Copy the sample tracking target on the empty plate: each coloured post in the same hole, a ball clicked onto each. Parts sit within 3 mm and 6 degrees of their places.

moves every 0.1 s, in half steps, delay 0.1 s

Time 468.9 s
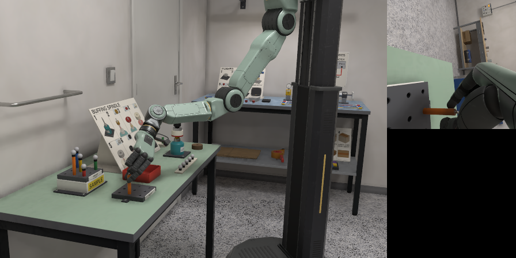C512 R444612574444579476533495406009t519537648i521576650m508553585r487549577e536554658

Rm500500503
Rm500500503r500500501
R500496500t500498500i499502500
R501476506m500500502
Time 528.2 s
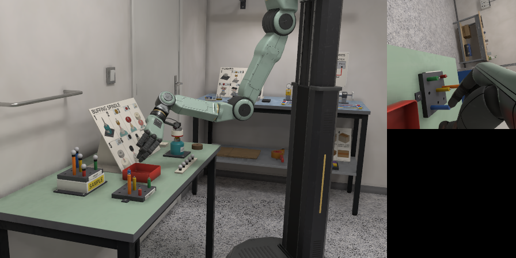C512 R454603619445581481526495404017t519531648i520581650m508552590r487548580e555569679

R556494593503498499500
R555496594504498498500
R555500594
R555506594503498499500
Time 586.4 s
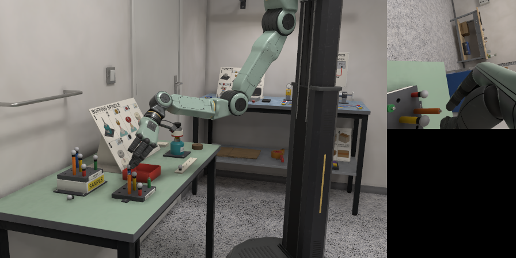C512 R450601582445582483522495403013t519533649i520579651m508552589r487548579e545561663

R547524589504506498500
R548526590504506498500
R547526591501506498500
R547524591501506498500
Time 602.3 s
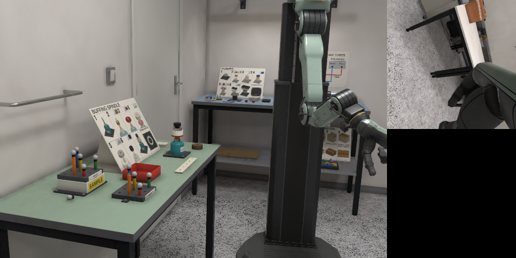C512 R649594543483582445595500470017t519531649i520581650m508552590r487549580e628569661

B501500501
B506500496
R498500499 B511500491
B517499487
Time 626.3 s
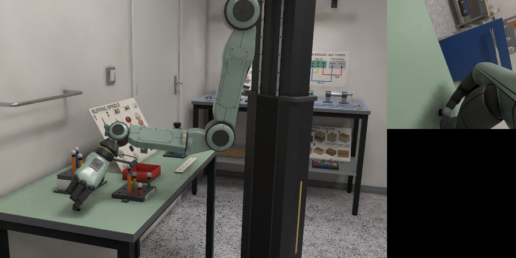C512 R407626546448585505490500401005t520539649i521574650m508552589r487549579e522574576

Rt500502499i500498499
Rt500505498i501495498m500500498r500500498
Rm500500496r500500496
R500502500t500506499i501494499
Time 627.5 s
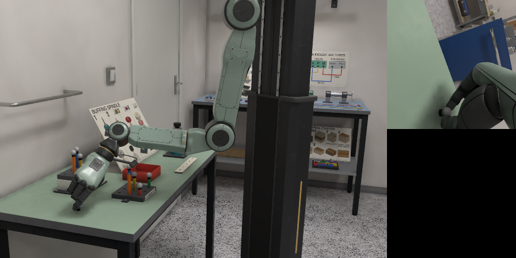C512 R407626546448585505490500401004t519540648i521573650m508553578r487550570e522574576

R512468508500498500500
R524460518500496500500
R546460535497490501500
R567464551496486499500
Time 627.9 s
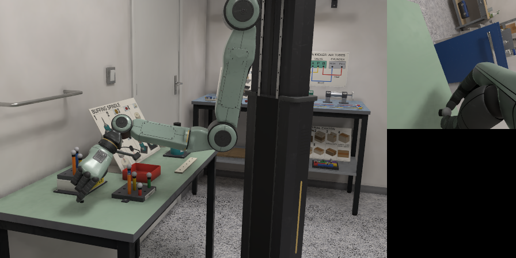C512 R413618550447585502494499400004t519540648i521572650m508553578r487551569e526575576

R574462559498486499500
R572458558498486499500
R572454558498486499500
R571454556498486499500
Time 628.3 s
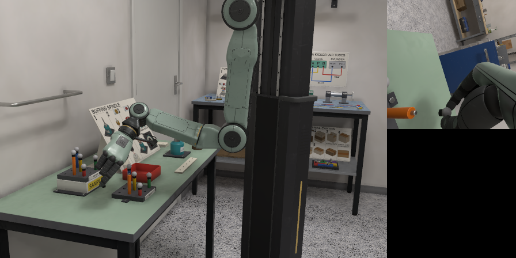C512 R431607564447584494506496400004t519540648i521572650m508553578r487551569e536575576

R567452554498484496500
R563456549498486496500
R545482537499490497500
R526508519501494498500
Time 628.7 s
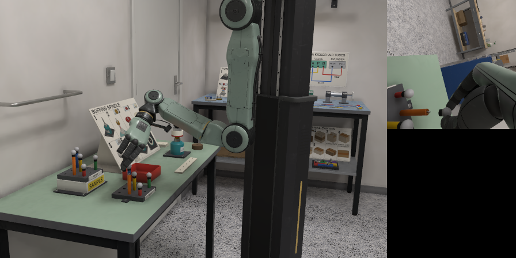C512 R443600573448584487515495401004t519540649i521572650m508553578r487551569e538575575

R512512508
hold
Rt502506499
hold
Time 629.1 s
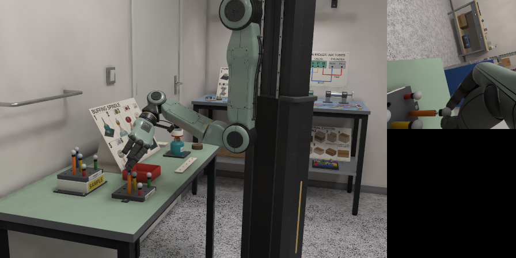C512 R444602573448585487516495401004t520540649i521572650m508553578r487551569e539575575

hold
R500504500
R501510503
R501512503
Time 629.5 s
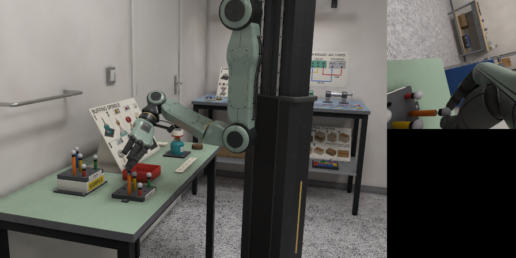C512 R444603574449585487516495401004t520540649i521572650m508553578r487551569e539575575

R502510501
R500506500
R500502500
hold
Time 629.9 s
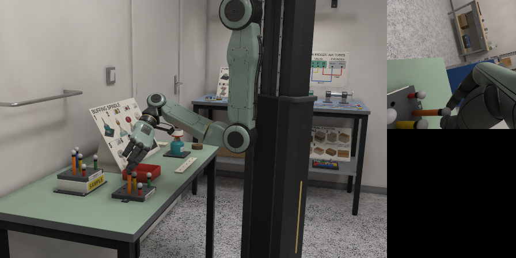C512 R444604574449585488516495401004t520540649i521572650m508553578r487551569e539575574

hold
R500502500496500499500t501511497i501489497
R499506502494500498500t502518494i503483494
R501510503494500498500t502520493i503481493m500500499r500500499
R501514503494500498500t503520493i503480493r500501499
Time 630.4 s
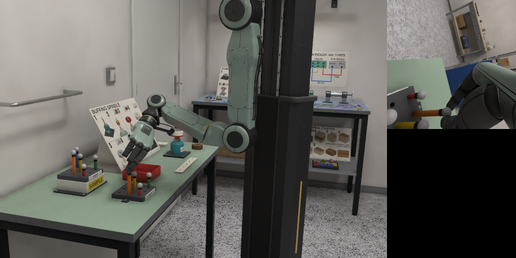C512 R444604574449585485516492402002t519541648i522572650m508553578r487551569e539575575

R500520500m500501498
R500524500t505519494r500501499
R500522500499500497500t504519494
hold
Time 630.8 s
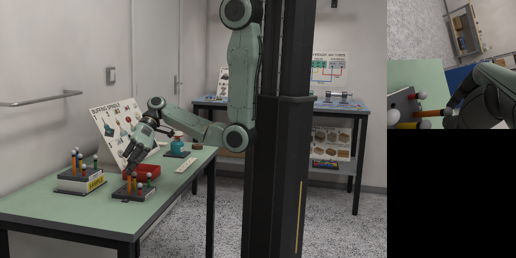C512 R445607574449584483516489402000t517546647i522568649m509554576r487552568e539575575

R496500499
R503484499
R503486499502500501500t503510496i502490496
R503494499t502498501i500502501m499498513r500497511
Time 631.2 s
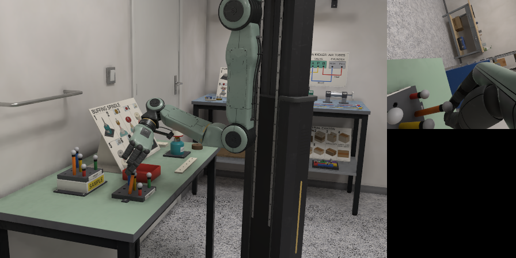C512 R444606574450585483516489402000t518550646i523564648m509554576r487552568e538575575

Rt503505499i501495499m499498510r500497508
Rt503512496i502488495m500499503r500499503
Rt501491502i499507502m500500503r500499504
Rt501487502i498511502m500500503
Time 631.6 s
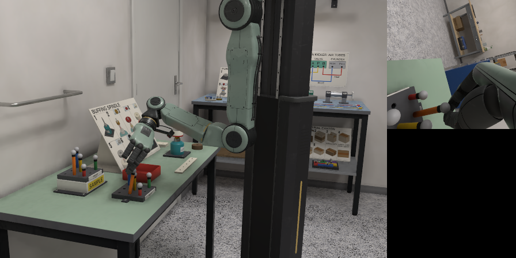C512 R444606574450585483516490402000t519550647i523564648m508552584r487549575e539575575

Rt501484502i498514502m500500503
Rt500488501m500500503
Rt500494500i499505500m500500502
Rt500498500
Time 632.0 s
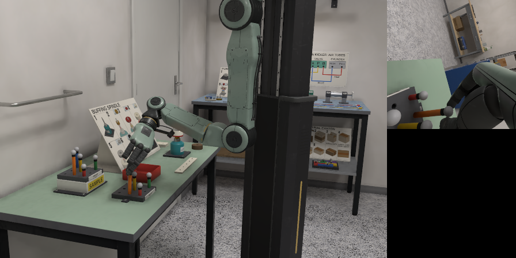C512 R444606574450585483516490402013t519533649i521578650m508552589r487548579e539575575

hold
hold
Rt500501500
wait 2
R501498498
R502496497t500502500i500498500
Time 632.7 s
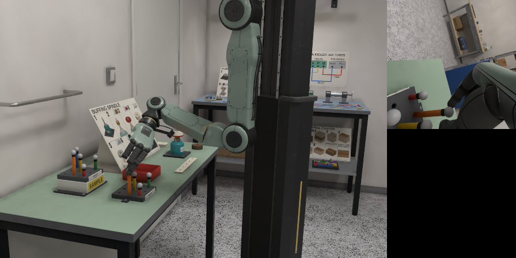C512 R445605574450585483516490402013t519534649i520579650m508552590r487548579e539575575

Rt500505500i501495500
Ri501495500
R500500500t500504500i501494500
Rt500504500i500495500
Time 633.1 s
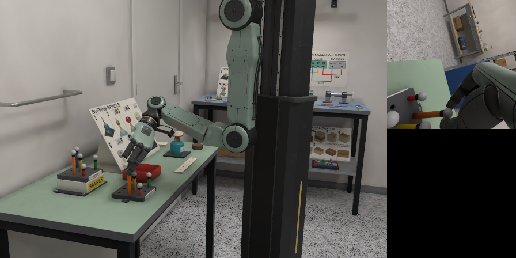C512 R445605573450585483516490402006t520538649i521574650m508552590r487548579e539575574

Rt500500499i500499500
Rt500504498i500496498m500500499r500501499
Rt501506498i501494497m500500496r500500496
Ri501494498
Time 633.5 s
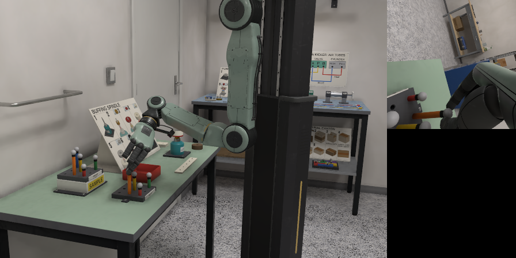C512 R445605573450585483516490402005t520538648i521572650m508552588r487549578e539575574

Rm500500496r500500496
Rm500500496r500500497
Rm500500496r500500497
Rm500500496r500501497
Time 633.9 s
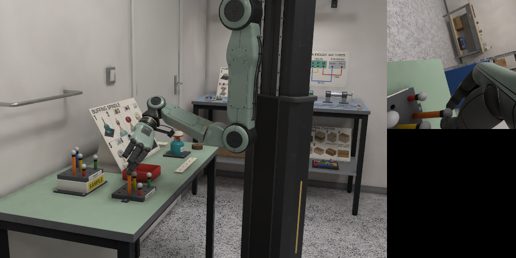C512 R445605573450585483516490402005t520539648i521572650m508553583r487548573e539575574

R500498500
R500496500m500500497r500501498
R500492500m500501497r500501498
hold
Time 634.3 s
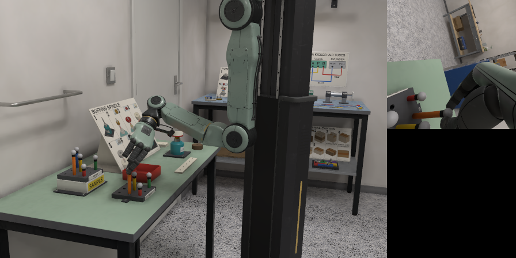C512 R445604573449585483516490402005t520539648i521572650m508553578r487550570e539575575

hold
hold
R500506500
R500510500t500504499i500496499
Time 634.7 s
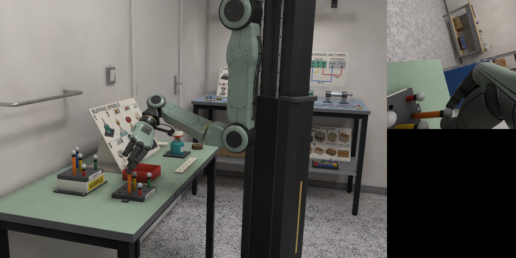C512 R445604573450585483516490402005t520539648i521572650m508554578r487550570e539575575

Rt500501500i500499500
Rt500499500i500501500
hold
Rt500499500i500501500
Rt500499500i500501500
Rt501497500i500503500
hold
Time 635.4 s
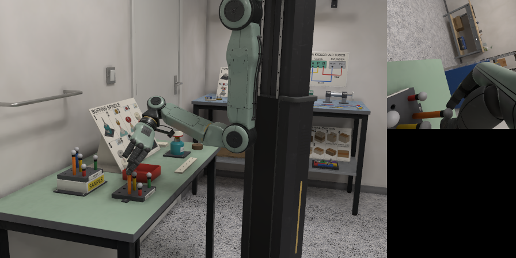C512 R445605573450585483516490402010t520536648i521575650m508554578r487550570e539575574

Rt500498500i499503500m500500502r500499503
Rr500499506
Rm500497506r500499507
Ri500501500m500499505r500499506
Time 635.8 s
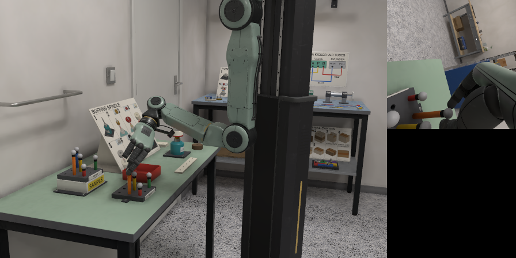C512 R445605573450585483516490402011t520534648i521578650m508552582r487549576e539575574

hold
Rm500500503r500500502
Rm500500503r500500501
R500496500t500498500i500502500r500500501
R500474500t500494501i499505500m500500503
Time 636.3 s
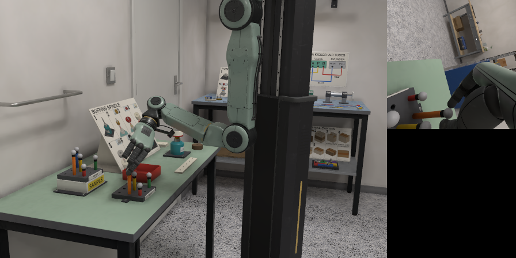C512 R445605573450585483516490402012t520534648i521579650m508552586r487548579e539575575

R496452499t500491501i499508500m500500503
R481444497t500489500i499510500m500501502
R468448493t500489500i499511500
R477470495t500491500i500509500
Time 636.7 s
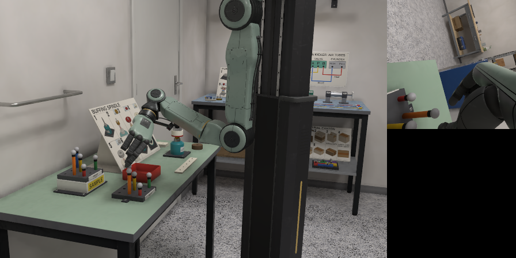C512 R441594573450585483516490402030t519522649i520590650m508553589r487548579e533575577

R491490499t500494500
hold
Ri500501500
hold
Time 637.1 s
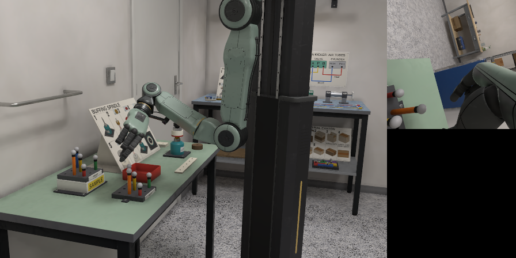C512 R440592573450585483516490402038t519517649i520595650m508553589r487548579e532575578

hold
hold
hold
hold
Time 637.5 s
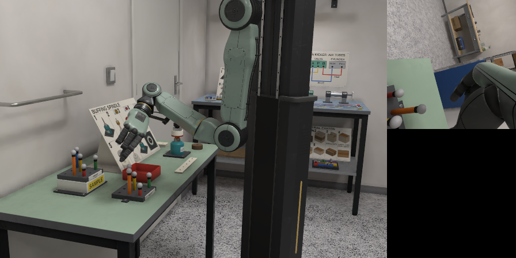C512 R440593573450585483516490402039t520516649i520596650m508553589r487548579e532575578

hold
hold
hold
hold
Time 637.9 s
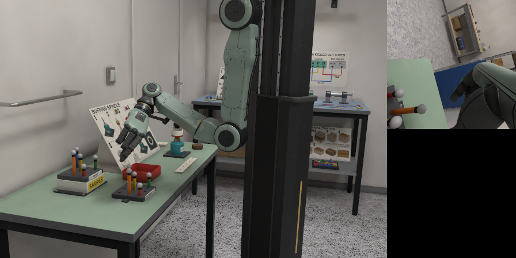C512 R440593573450585483516490402039t520516649i520596650m508553589r487548579e532575578

hold
hold
hold
hold
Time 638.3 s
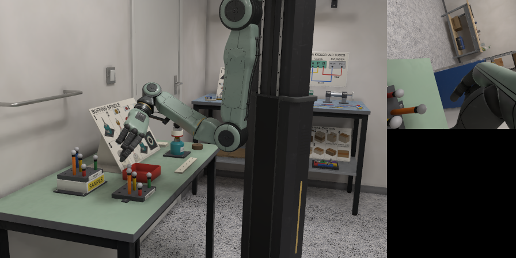C512 R440593573450585483516490402039t520516649i520596650m508553589r487548579e532575578

done
